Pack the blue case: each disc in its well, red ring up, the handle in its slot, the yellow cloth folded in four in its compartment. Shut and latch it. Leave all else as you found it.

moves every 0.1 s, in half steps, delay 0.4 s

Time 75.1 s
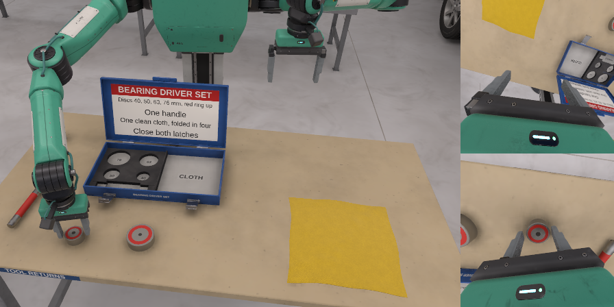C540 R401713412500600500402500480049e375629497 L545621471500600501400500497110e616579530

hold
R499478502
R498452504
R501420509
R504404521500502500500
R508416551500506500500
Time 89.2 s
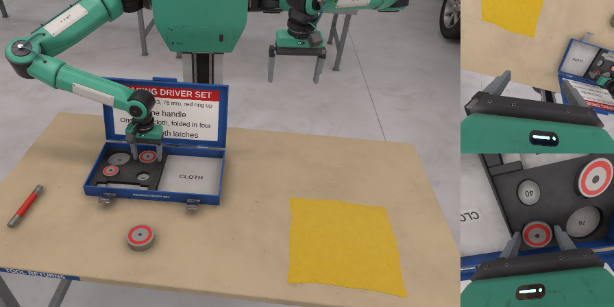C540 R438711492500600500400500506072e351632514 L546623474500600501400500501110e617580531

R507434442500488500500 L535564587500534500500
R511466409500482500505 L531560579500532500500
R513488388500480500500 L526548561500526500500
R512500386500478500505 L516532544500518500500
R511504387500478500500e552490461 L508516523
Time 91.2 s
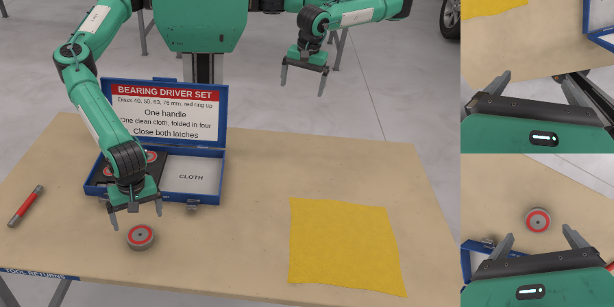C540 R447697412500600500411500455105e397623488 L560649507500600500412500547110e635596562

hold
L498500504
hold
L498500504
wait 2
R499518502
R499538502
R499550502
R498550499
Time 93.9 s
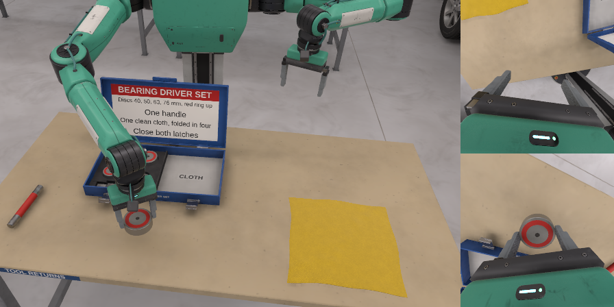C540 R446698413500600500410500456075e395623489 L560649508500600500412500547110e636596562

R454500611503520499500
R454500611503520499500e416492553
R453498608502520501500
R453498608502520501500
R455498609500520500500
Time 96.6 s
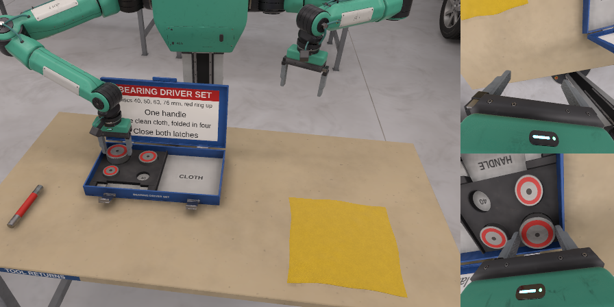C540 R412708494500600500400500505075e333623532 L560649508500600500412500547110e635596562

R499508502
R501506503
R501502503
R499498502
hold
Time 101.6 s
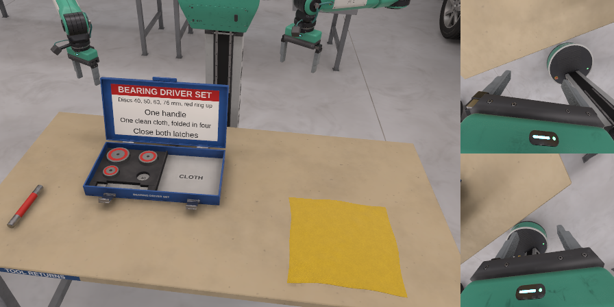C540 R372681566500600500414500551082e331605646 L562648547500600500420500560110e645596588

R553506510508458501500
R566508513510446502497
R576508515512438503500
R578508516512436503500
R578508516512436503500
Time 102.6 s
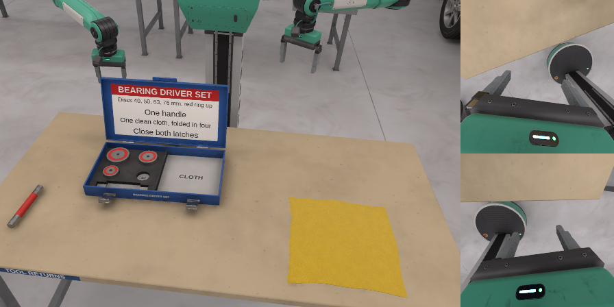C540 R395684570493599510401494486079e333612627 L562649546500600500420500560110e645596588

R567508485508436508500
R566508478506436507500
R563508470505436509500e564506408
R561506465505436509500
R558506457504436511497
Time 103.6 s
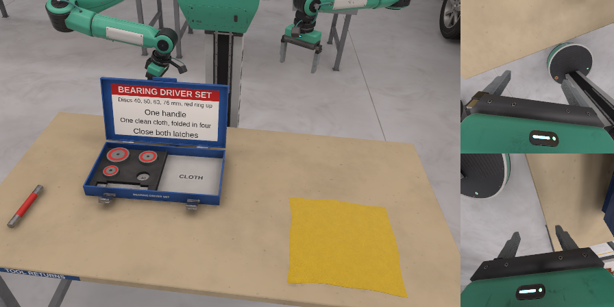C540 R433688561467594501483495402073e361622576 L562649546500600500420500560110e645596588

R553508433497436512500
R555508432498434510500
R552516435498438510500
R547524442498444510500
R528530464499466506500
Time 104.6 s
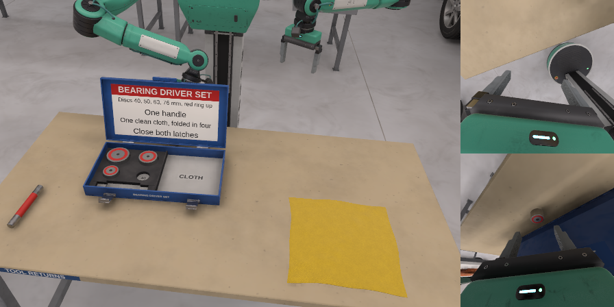C540 R461696528471587459583501444070e389615554 L562649546500600500420500560110e645596588

hold
R498500504500498500500
hold
R494508498
R488522493
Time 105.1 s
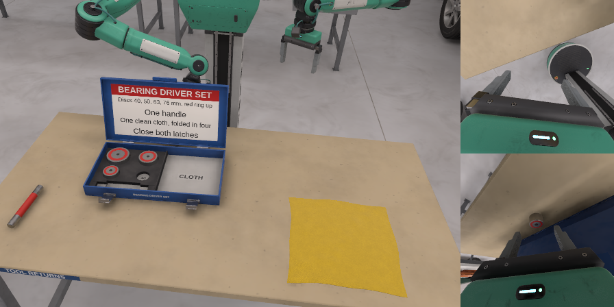C540 R461700527472586458583500445070e390618554 L562649546500600500420500560110e645596588

R483534488
R482542486
R483542484
R487536486
R491526490498500499460
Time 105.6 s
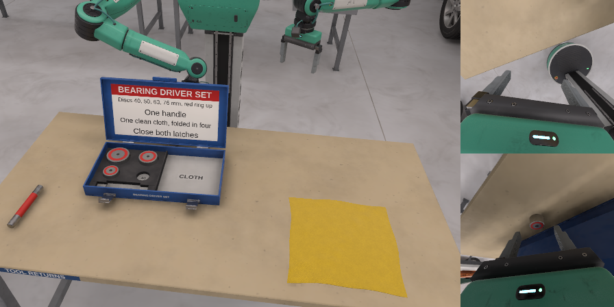C540 R460703526472586458584501445070e389618555 L562649546500600500420500560110e645596588

R495514496498500499460
R498502499500500500469
R499500502
hold
hold
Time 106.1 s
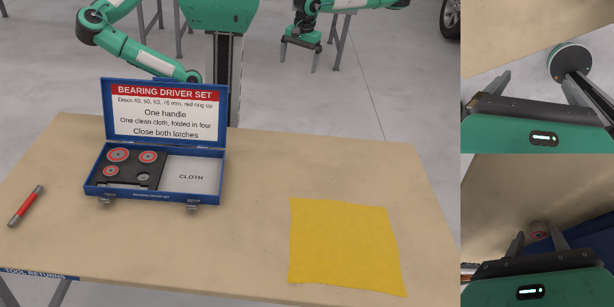C540 R456712522472586458584500445045e389623556 L562649546500600500420500560110e645596588

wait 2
R506482511
R513460521
R519436532
R521420542
R515408546e494448493
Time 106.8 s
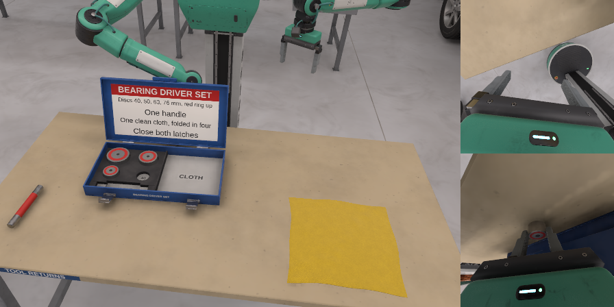C540 R456712522472586458584500445038e389623556 L562649546500600500420500560110e645596588

R504402547
R490400544
R480400537
R477398527
R479394519
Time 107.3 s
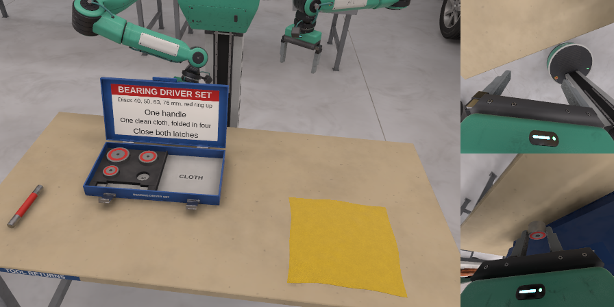C540 R461691532473586458584500445038e388614555 L562649546500600500420500560110e645596588

R483392510
R486390503
R491392490500500500500e485428520
R501398478e496408520
R521416467e521420507
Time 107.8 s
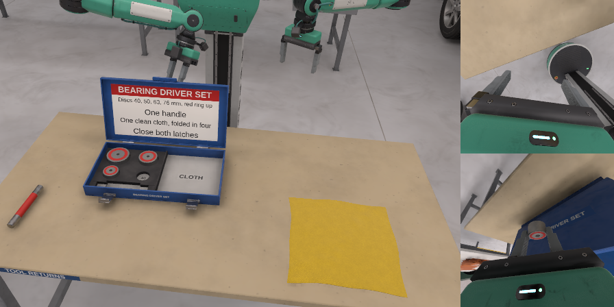C540 R456666539472586458584500445038e381598558 L562649546500600500420500560110e645596588

R541438461e539452491
R537456475
R522468494
R509480504499500497500
R502490505
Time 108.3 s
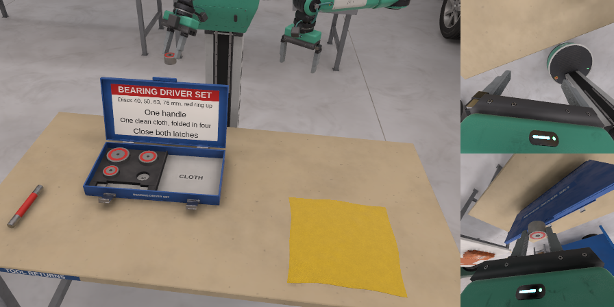C540 R458637534472586458584500445038e380577562 L562649546500600500420500560110e645596588

R501496503
hold
hold
hold
hold
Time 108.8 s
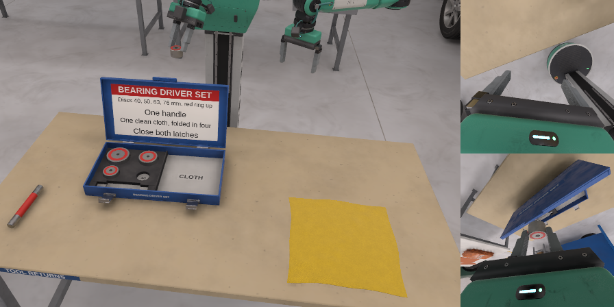C540 R462630532473587458584500445038e385573561 L562649546500600500420500560110e645596588

hold
B502500501
B508502504
B517504509
B526506514
B533508518
B539510522
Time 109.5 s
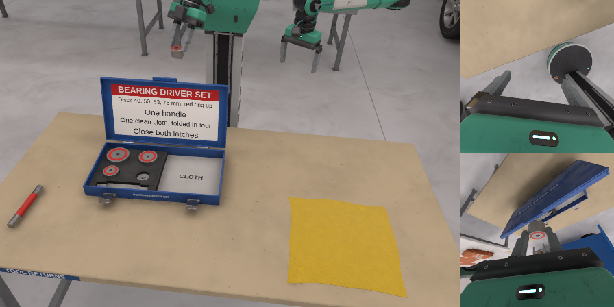C540 R463630531473587458584500445038e385573560 L562649546500600500420500559110e645596588

B545511525
B550512528
B553513530
R499500502 B555514531
B556514531
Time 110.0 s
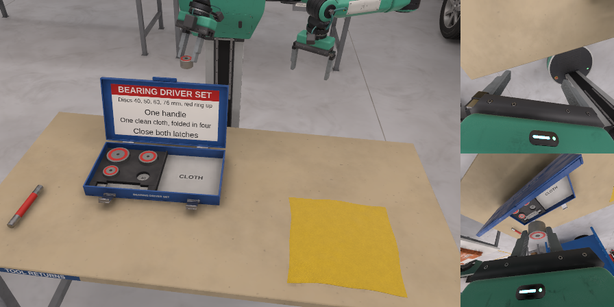C540 R474630511476587456587500451038e393573539 L572649533500600500416500554110e651596581

B556514531
B554513530
B550513529
B545511526
B540510522
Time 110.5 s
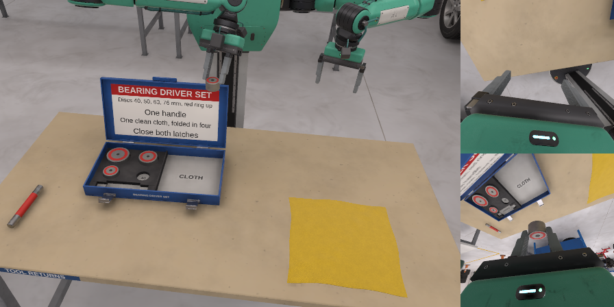C540 R496630479481587454592500462038e412573498 L591649512500600500410500544110e663596570

B533508518
B526506514
B517504510
B509502505
hold
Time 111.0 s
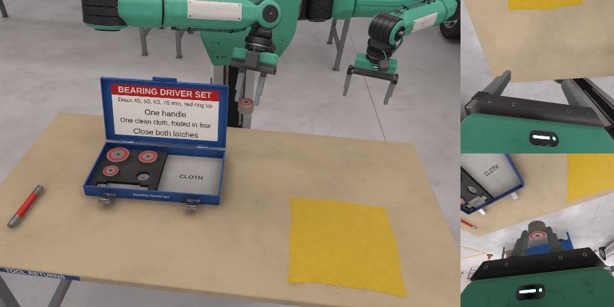C540 R517630454486587452596500471038e433573463 L609649497500600500406500535110e676596561

hold
hold
hold
hold
hold
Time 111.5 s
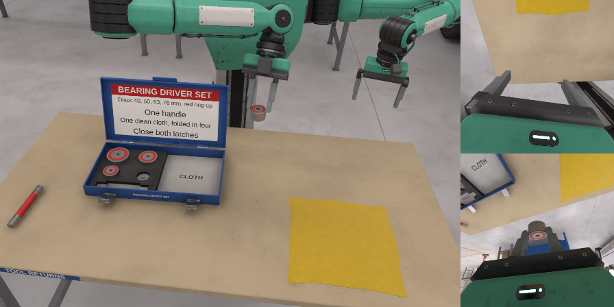C540 R523630448487587452596500473038e440572453 L613649493500600500405500532110e680596558

hold
R490518493500510500500
R480540481500520500500
R467564471500530500500
R455582463498542499500e491540492
R445592466498548499500e491522496
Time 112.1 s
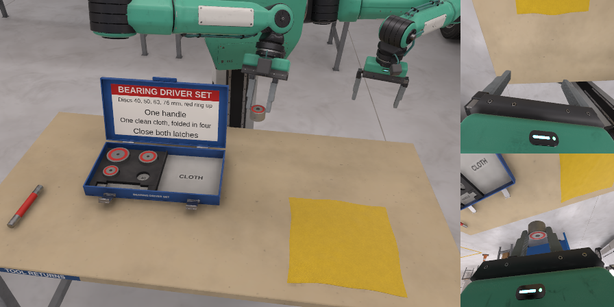C540 R523630448487587452596500473038e440573453 L613649493500600500405500532110e680596558

R438590471500550500500e488524497
R433590478500552500500
R429590483498552499500
R424588485498554499500
R421584490500554500500
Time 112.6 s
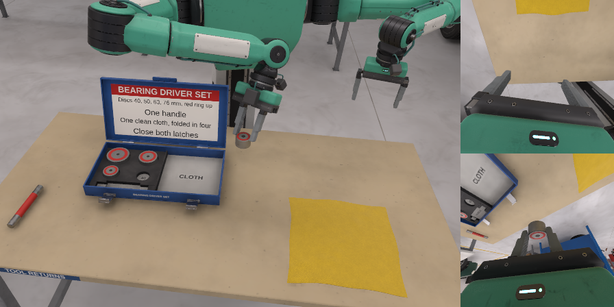C540 R513649440472587459583500444038e438580451 L613649493500600500405500532110e680596558

R416580497500556500500
R413574500500558500500
R410564507500562500500
R410548516498566499500
R417530525498568499500e438516528
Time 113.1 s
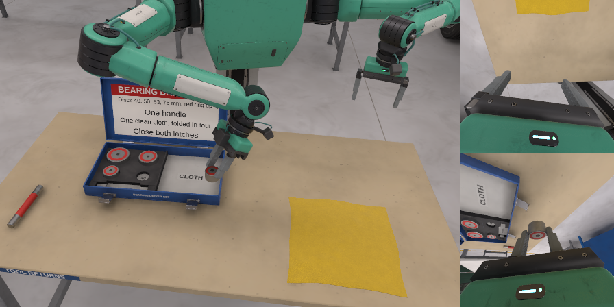C540 R493674435455587478544500410038e430595451 L613649493500600500405500532110e680596558

R427512532500566500500
R437502536500566500500
R441498540500566500500
R445498542500568500500
R449500543500568500500
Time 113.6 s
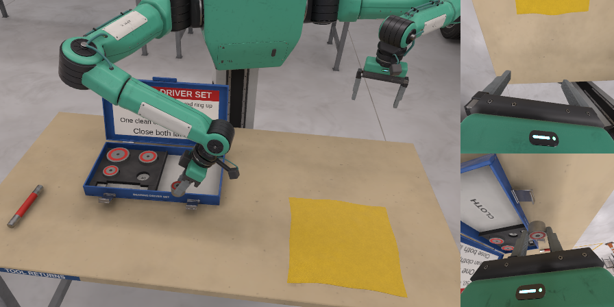C540 R471689437451587504491499400038e414605457 L613649493500600500405500532110e680596558

R451502544500566500500
R451502542500566500500
R451504542500568500500e436496564
R451508542501566498500e437502571
R456518546501562498500e438512578
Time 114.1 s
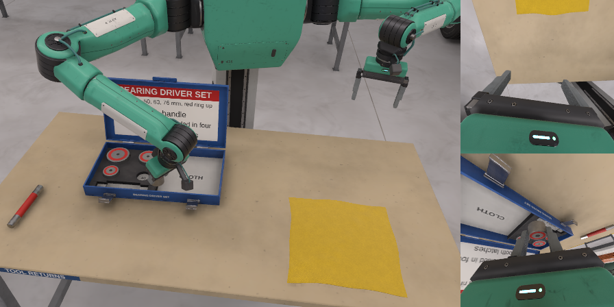C540 R453690448466587536427499431038e395607469 L613649493500600500405500532110e680597558

R460530552502556501500e446512575
R474544554502538501500e464508554
R491552551500518500500e484510528
R500546539
R501534529
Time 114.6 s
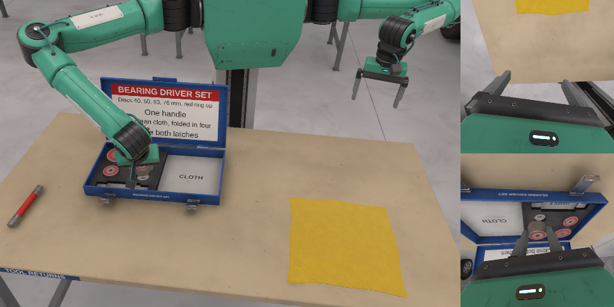C540 R440692460494587549401500488038e377609488 L613649493500600500405500532110e680596558

R500520520
R500510511
hold
hold
hold
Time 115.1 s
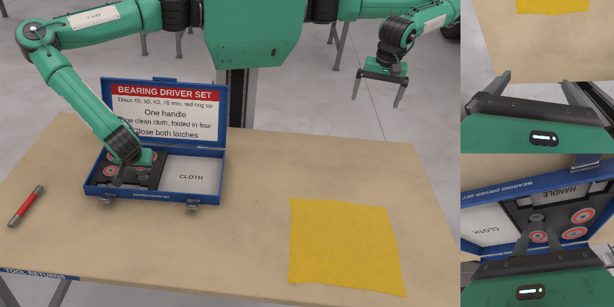C540 R437704471503587550400500506038e372611496 L613649493500600500405500532110e680596558

R500502500
R499506497
R499510497
R499510497
R498510499
R500510500
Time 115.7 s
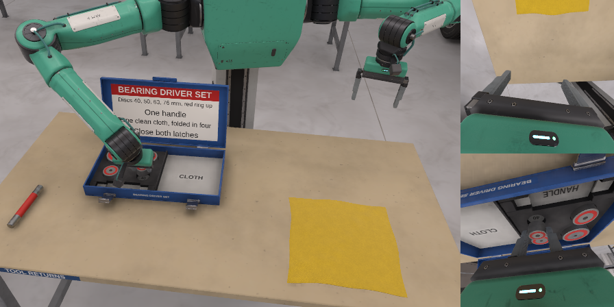C540 R437706472503587550400500506038e372612496 L613649493500600500405500532110e680596558

R499510502
R499510502
R501512503
R502512501
R500508500
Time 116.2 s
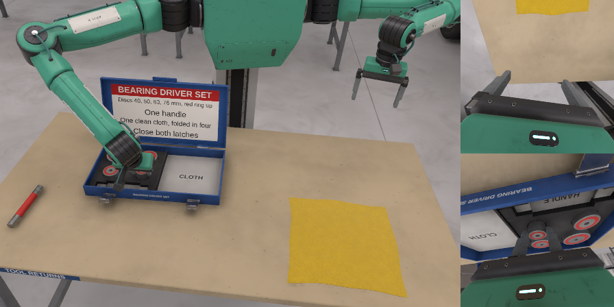C540 R437709472503587550400500506038e373613495 L613649493500600500405500532110e680596558

R499500502
hold
hold
hold
hold
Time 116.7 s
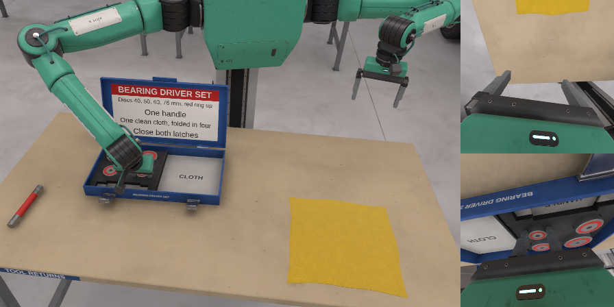C540 R437711472503586550400500506038e374614494 L613649493500600500405500532110e680596558

hold
R499500502500500500510
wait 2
R500490496
R500472485
R495450472
R489430460497500501500
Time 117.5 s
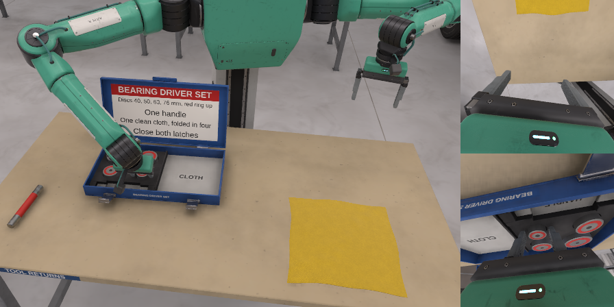C540 R437711472503587550400500506048e373614494 L613649493500600500405500532110e680596558

R465434455493502501500
R434456456488502502503
R410478461484504502500
R399496467482504501500
R395504470481504503500
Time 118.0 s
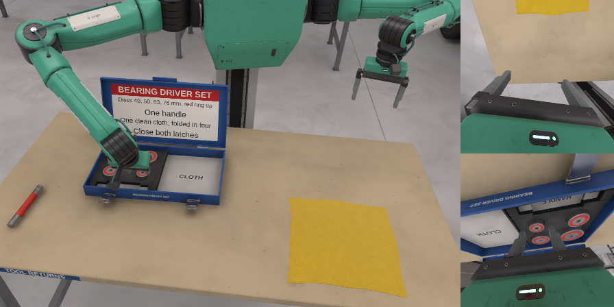C540 R435700465503587549400500506048e372611495 L613649493500600500405500532110e680596558

R395506470481504503500
R395506470480504502500
R397506471479504504500
R397504471479504504500
R398504469480504502503
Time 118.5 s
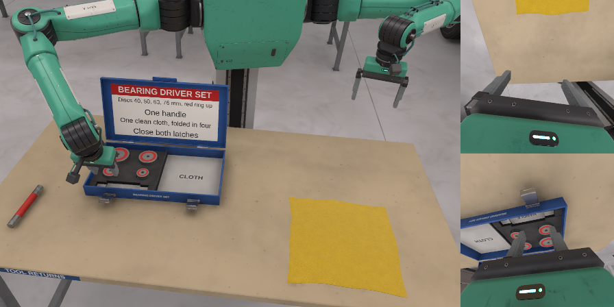C540 R412695454503593536400500510051e366607508 L613649493500600500405500532110e680596558

R396504468481504503500
R395504470481504505500
R399506472481504505500
R406508475481504503500
R431512479484502502500
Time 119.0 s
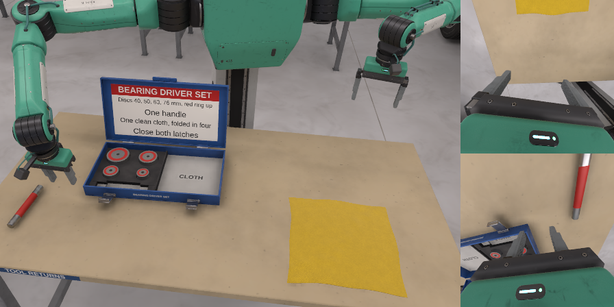C540 R383696445502598517401500514054e362605519 L613649493500600500405500532110e680596558

R464520489
R485520496497502501500
R494510499497502501500
R499504502
hold
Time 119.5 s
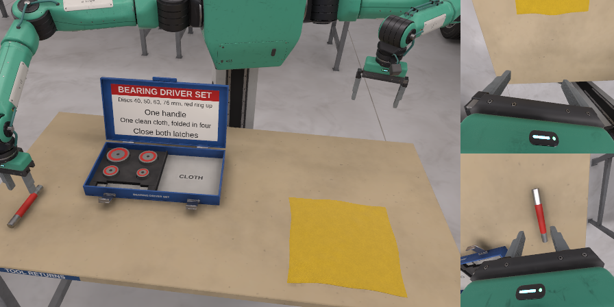C540 R357698438500600501401500517054e361605522 L613649493500600500405500532110e680596558

hold
hold
hold
R502516505500498500500
R504534511500496500500
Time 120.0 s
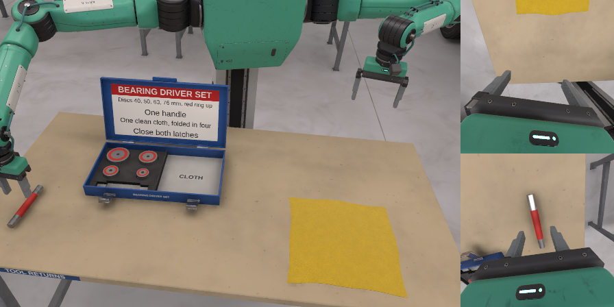C540 R355701437500600500402500518054e361605521 L613649493500600500405500532110e680596558

R505546509500496500500
R502548505
R501544503
R501536503500500500460
R501522503500500500460
R499508502500500500460
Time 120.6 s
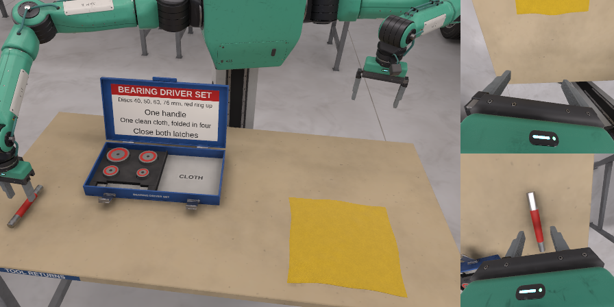C540 R356708438500600500401500515054e362606519 L613649493500600500405500532110e680596558

R499500502500500500475
hold
hold
hold
hold
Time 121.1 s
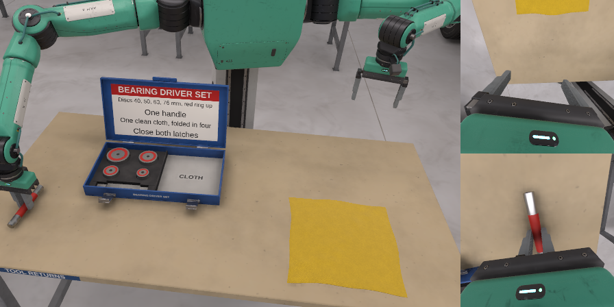C540 R356716438500600500401500515018e363609515 L613649493500600500405500532110e680596558

R502480501
R501456503
R503426503498498499500
R510406507498492499500
R538414514500474500500
R565434521500456500500
R580462526500444500500
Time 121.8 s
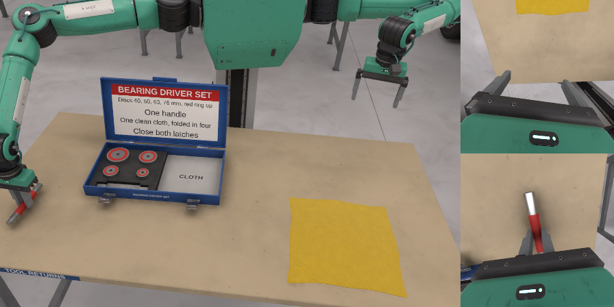C540 R356712438500600500401500515018e362607517 L613649493500600500405500532110e680596558

R587484526500438500500
R590494528500436500500
R590494528500436500500
R590494530500438500500
R590496530501438498500
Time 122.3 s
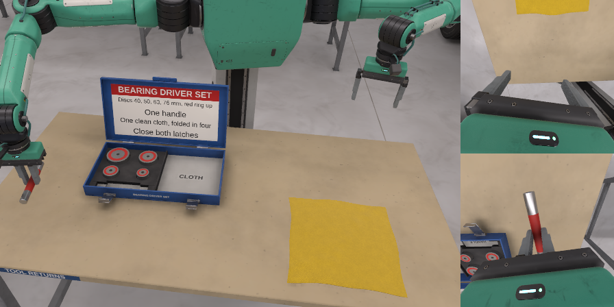C540 R366693441500600500400500491018e359603528 L613649493500600500405500532110e680596558

R590496530501438498500
R590494528500438500500
R588494527500438500500
R588498529500438500500
R582512527500442500500
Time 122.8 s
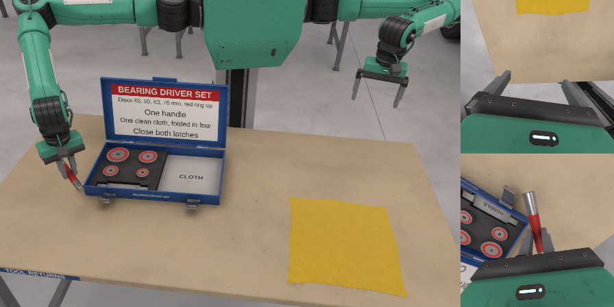C540 R393692449500600500428499431018e359602529 L613649493500600500405500532110e680596558

R570528524500450500500
R546548515500468500500
R519560506500488500500
R503554503e507512473
R499538502500500500500e506504481
